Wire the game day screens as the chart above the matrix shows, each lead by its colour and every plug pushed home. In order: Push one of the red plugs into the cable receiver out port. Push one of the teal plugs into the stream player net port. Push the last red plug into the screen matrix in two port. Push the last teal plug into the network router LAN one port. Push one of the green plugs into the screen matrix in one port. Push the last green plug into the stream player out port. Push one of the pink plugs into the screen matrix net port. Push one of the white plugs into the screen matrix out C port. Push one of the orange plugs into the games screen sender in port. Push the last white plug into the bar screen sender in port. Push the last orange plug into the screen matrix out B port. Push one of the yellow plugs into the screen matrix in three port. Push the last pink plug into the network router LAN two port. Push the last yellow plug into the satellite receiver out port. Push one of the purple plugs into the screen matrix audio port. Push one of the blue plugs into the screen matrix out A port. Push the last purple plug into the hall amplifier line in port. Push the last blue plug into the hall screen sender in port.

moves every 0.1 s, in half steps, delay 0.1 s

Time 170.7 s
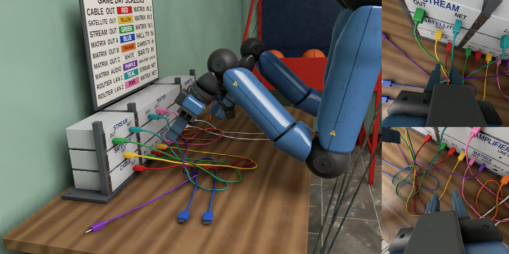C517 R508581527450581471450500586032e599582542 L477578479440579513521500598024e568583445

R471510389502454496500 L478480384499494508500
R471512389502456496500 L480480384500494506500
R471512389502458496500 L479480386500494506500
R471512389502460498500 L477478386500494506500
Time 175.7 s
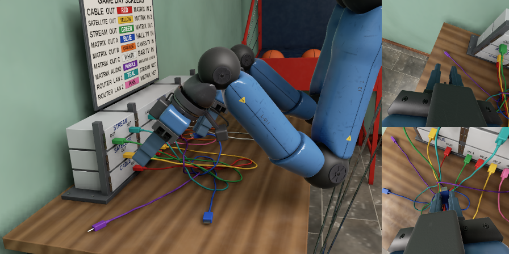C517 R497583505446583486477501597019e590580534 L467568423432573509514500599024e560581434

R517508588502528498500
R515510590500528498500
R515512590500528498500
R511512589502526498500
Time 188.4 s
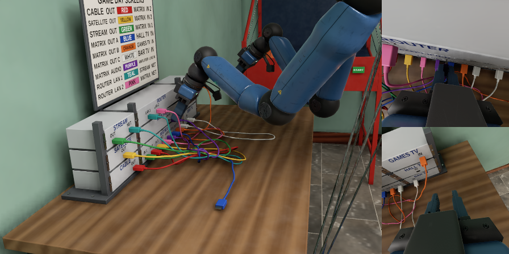C517 R533569624440573532548500588032e602581559 L477588560453587516531500595011e548563488

L488498503
L486498505
L486498505
L484498505
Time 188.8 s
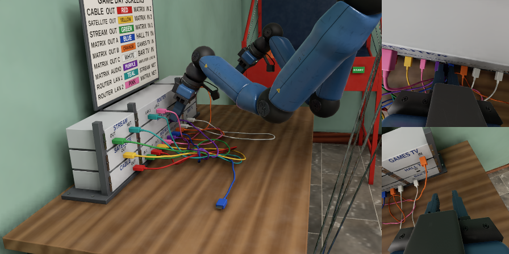C517 R533568624440573532548500588032e602581559 L476588560454587515531500595011e547562489

L479498506
L477498506
hold
L488498503
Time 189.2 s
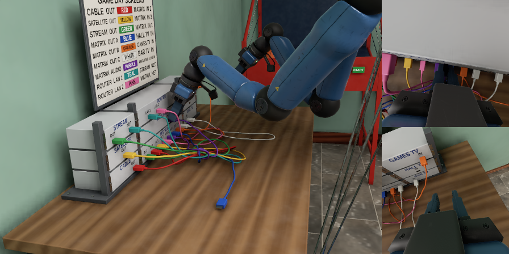C517 R533568624440573532548500588032e602581559 L475588561454588515531500595011e546561490

L496498502
L506498499
L508498497
hold
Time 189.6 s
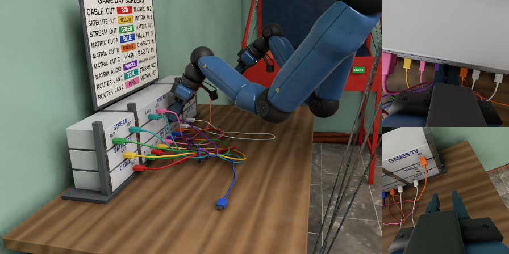C517 R532569625440573532548500588032e602581559 L475589561452586516531499595011e547562489

hold
L506498497500500500513
hold
hold
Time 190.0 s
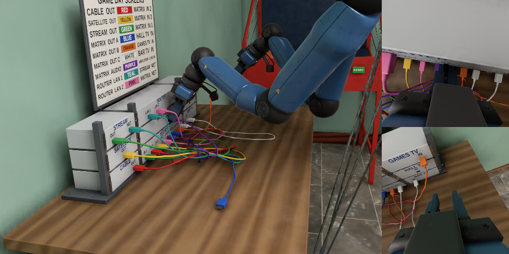C517 R532569624440573532548500588032e602581559 L475589561452586517531499595011e547562488

hold
hold
hold
R499502494 L500500500
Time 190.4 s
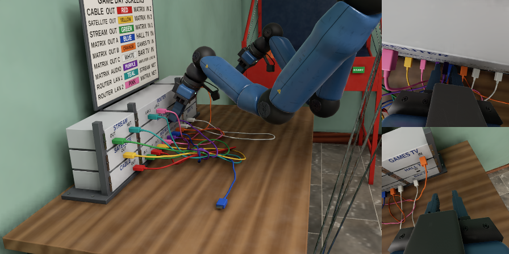C517 R533568624440573532548500588032e602581559 L476588560452586516531499595024e547562488

R495506465500498500500 L508492499
R490510431500496500500 L521482494
R486512401500488500500 L535472487
R486514384498478498500 L546464480
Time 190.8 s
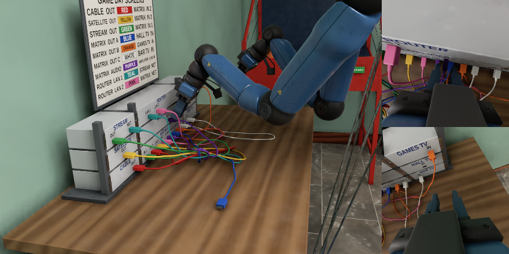C517 R531571611439573530544500590032e606583551 L480585559452586516531499595024e549564488

R484516380498468496500 L550458460
R484516380499462494500 L545458438500498500500
R482516378497454490500 L521470415500496502500
R482514376495448488500 L495484397500496504500
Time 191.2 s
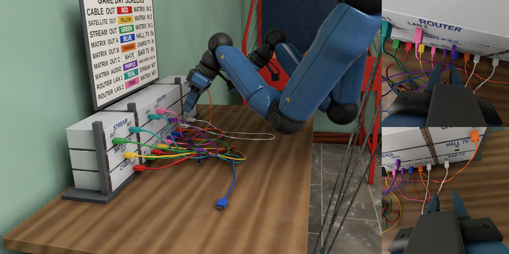C517 R527574584437577512517499598032e612584544 L489576546451586516530499595024e554570481

R482514378497448490500 L481492388500496504500
R482514376498450496500 L479494386500496504500
R482514376498456502500 L479492388499494506500
R484512376497462508500 L479492388501494506500
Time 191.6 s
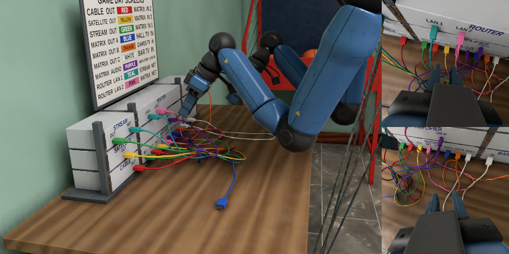C517 R523578557440579489482500598032e615584543 L485575522448584515528499596024e557576467

R484512376498460506500 L479492388501494506500
R484512376498458502500 L479492388499494508500
R482512378500456500500 L477494390499494508500
R482514378500452498500 L477494390501494506500
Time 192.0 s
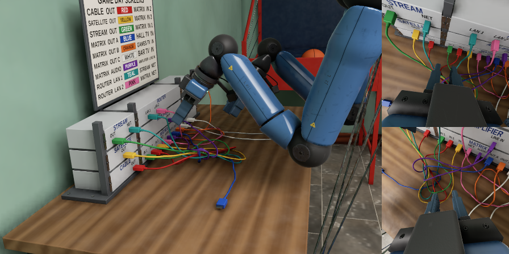C517 R520581530445578471453500588032e615584543 L480573497443581514524500597024e561580455

R482514378500452498500 L479492388501494506500
R482514380500454498500 L479492388499492508500
R484514380500454498500 L479492390499492508500
R484516380500456498500 L479492390499494508500
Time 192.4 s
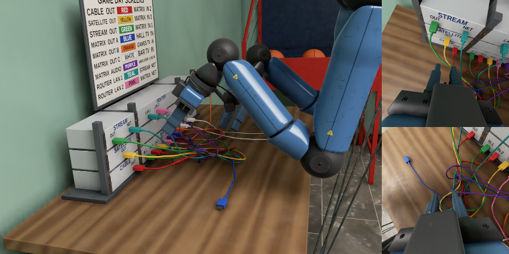C517 R516584504459579455425500567032e605583541 L476571473438578512519500598024e565582446

R482518382500460498500 L479492390499494506500
R482520382500464500500 L479492390501494506500
R484522384502468500500 L479494390500496506500
R483524386502472500500 L481492390500496506500
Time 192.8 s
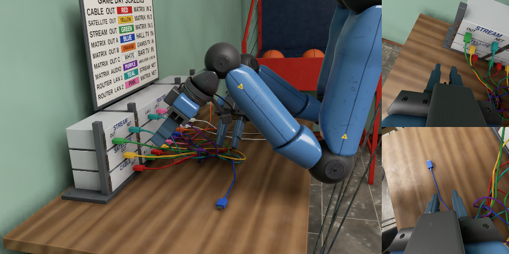C517 R513589478474581447410500544032e593581534 L471570448434575511516500599024e566583441

R483524392500478500500 L483492396500496504500
R484528400500484500500 L484494404
R486534425 L485494418500498502500
R490536449498496500500 L487494437
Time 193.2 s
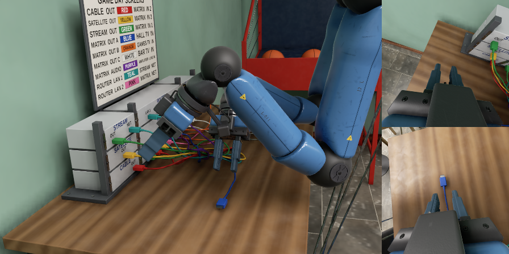C517 R510596457481581445405500533032e586578526 L467568427432573510515500599024e562582435

R494522475 L495496467
L499498492
hold
hold
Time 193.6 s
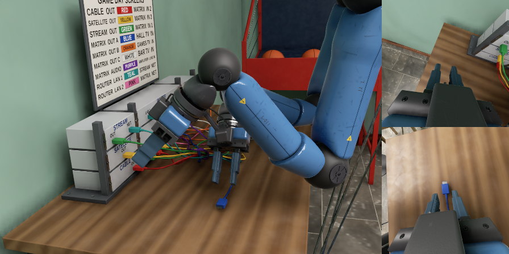C517 R509599454481581444405500532032e585577525 L466568423432573510514500599024e560581434

R495516486500502500500
R490532471
R490532473500502500500
R494524481
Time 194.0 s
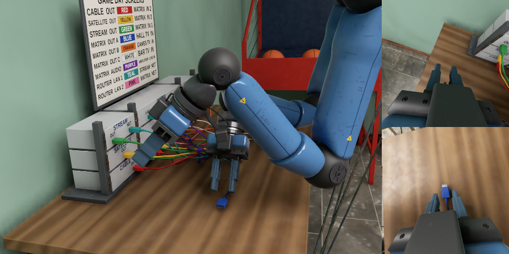C517 R507604450481581444406500533032e584576524 L466568423432573510514500599024e560581434

R495518488
R497512492500500500468
hold
hold
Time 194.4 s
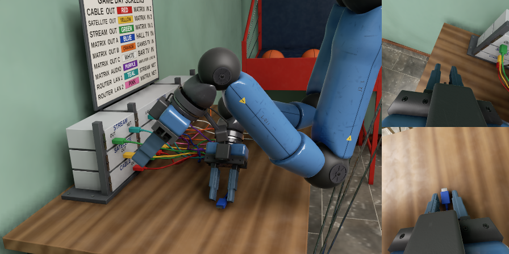C517 R507607448481581444406500533032e584576523 L466568423432573510514500599024e560581434

R500500500
hold
hold
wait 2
R497494490 L501482488500496500500
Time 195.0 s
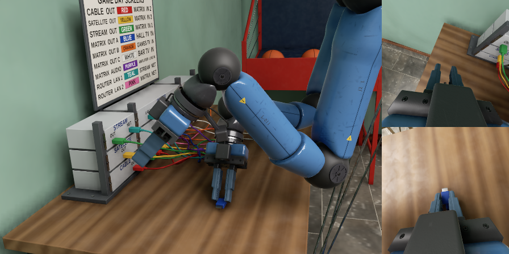C517 R507607448481581444406500533019e584576523 L466568423432573510514500599024e560581434

R492490477500498500500 L503470470500492500500
R487484461500496502500 L505484442500484500500
R484480450500496502500 L507506420500476500500
R484482447500496500500 L507516414500474500500
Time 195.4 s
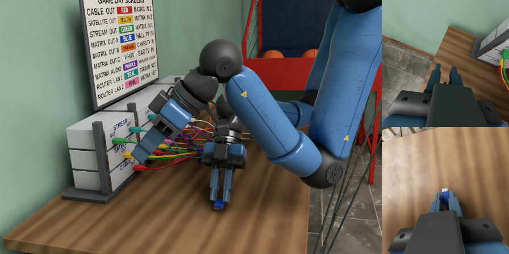C517 R505604441481581444405500531019e579573518 L467565414432573503505500600024e558580431

R484484447500494500500 L507514420500476500500
R482486446498494500500 L506512434500482500500
R480486446498496500500 L504510448498490500500
R484488449498496502500 L503506470
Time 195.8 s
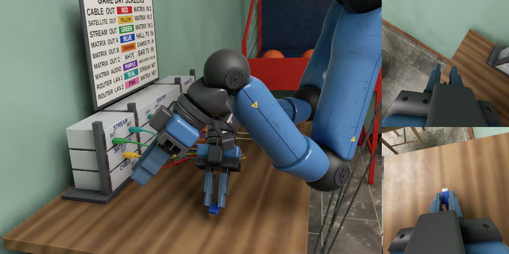C517 R501601429484580443404500528019e572566510 L468568397432573493490500599024e559580428

R489492465500496502500 L501500490500498500500
R495496488
L502498502
R502498500
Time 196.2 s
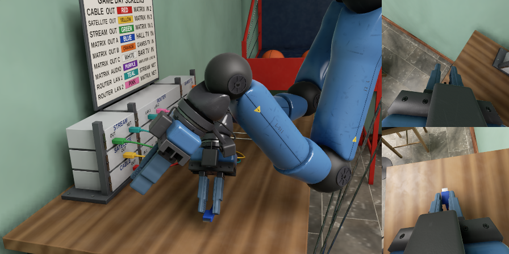C517 R499600423485580442403500525019e570563507 L469568395432573492488500599024e559580428

hold
hold
hold
R490484503498502500500
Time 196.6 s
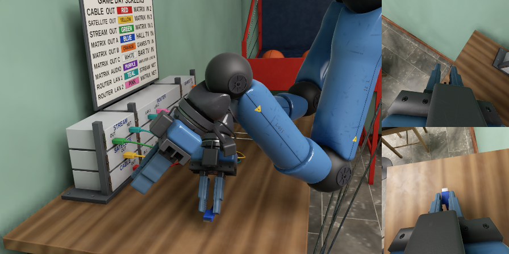C517 R499600423485580442403500526019e570563507 L469568395432573492488500599024e559580428

R477464508498504500500
R465444515500508500500
R458434521500514500500
R459428531498518500500
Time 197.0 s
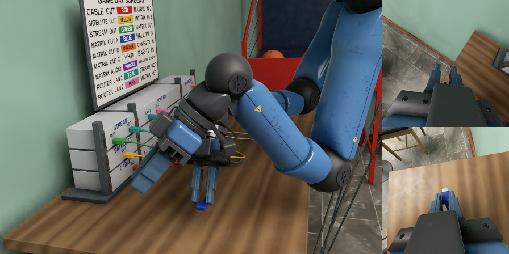C517 R493591426482580442405500530019e566560506 L469568395432573492488500599024e559580428

R466432543498524500500
R477442560498530500500
R490458573500532500500
R501474584500532500500
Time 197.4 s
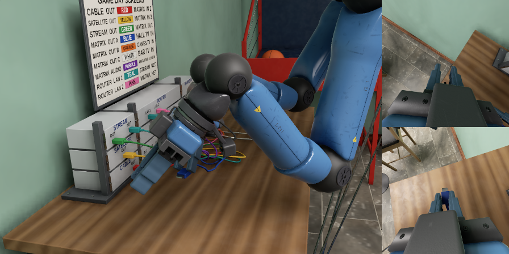C517 R487577437471579446413501548019e566562510 L469568395432573492488500599024e559580428

R511484587500532500500
R515494590500532500500
R517500588500532500500
R519502588502532500500
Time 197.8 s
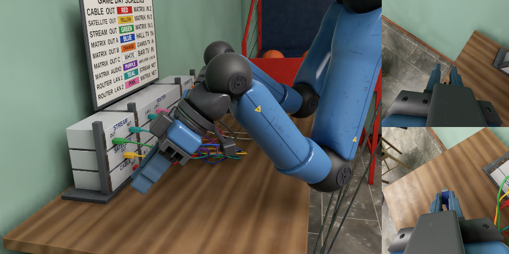C517 R489574456458579454427501568019e573570519 L469568395432573492488500599024e559580428

R519504588502530500500
R521504588500528500500
R521504588500528498500
R521504588502528498500
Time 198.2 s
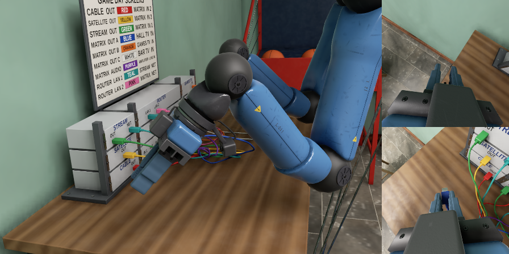C517 R493574475449578465444501583019e581576526 L469568395432573492488500599024e559580428

R521504588502526500500
R523504588502526500500
R523504588500526498500
R521504588500524498500
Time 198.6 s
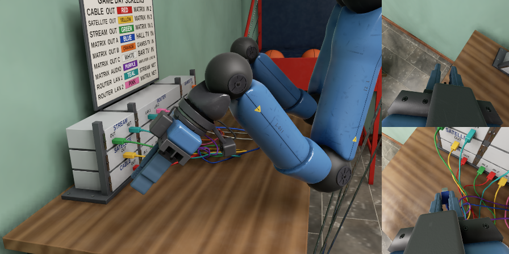C517 R498575495443579476462501593019e589580533 L469568395432573492488500599024e559580428

R523504588502522500500
R523502586502524500500
R523502586502524498500
R523502588500522498500
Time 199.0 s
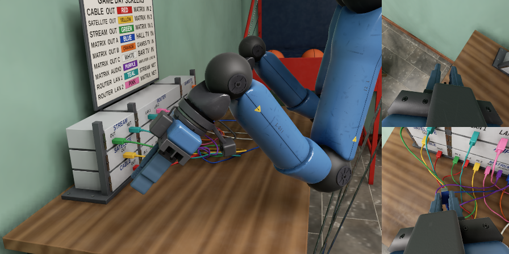C517 R503575514440579487479501598019e596582538 L469568395432573492488500599024e559580428

R523502588500522500500
R521502588502522500500
R521502588502520498500
R519502588500520498500
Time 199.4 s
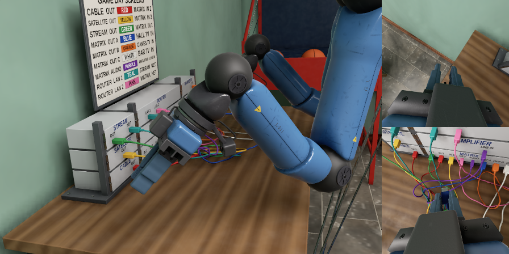C517 R508576534439580497496501600019e603583542 L469568395432573492488500599024e559580428

R517500588500520500500
R517500588502518500500
R517500588502518498500
R515500590500516498500
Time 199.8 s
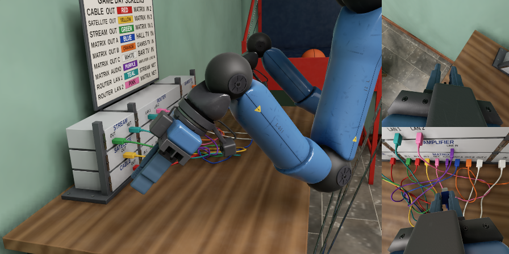C517 R512576553440580505509501600019e605583544 L469568395432573492488500599024e559580428

R510500591500516498500
R509500589502514498500
R507498589502512500500
R504498591500512500500
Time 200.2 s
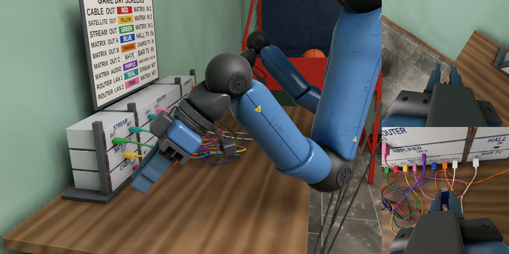C517 R514576573442581512520500598019e603583547 L469568395432573492488500599024e559580428

R502498591500512498500
R496498590500510498500
R489498587500510500500
R475498582502508500500
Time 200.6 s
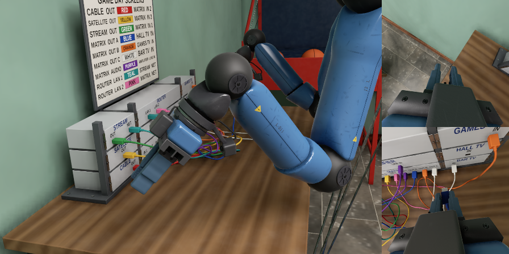C517 R514576593444581516528501596019e597581554 L469568395432573492488500599024e559580428

R461500579
R450512570
R447526558500502500500
R461538539
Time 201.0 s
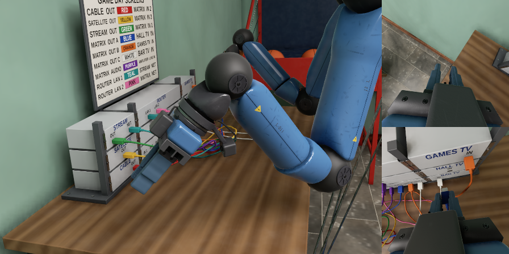C517 R505578610444581518531500595019e588578562 L469568395432573492488500599024e559580428

R476544520502500502500
R485540509502500504500
R491530507502500504500
R496516504
